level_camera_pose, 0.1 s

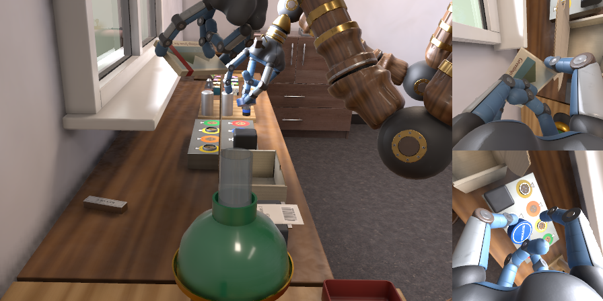R 56 308 1228, -47 87 -16, -35 -1 94, 47, tips 0 -40 177, 47 0 179, -28 26 185, 26 0 113. L -45 138 874, -50 82 28, 72 22 66, 137, tips 0 59 178, -14 0 153, 0 -98 179, 26 0 113. Base. Camera 494, 1 37 93, 100 -2 0
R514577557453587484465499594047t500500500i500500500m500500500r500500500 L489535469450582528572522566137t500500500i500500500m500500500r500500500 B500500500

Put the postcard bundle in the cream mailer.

R518574548458587476450500587032t500506498m503489497r499500499 L500536473448581528567518572122t500489498i498500498m500514501r501500500
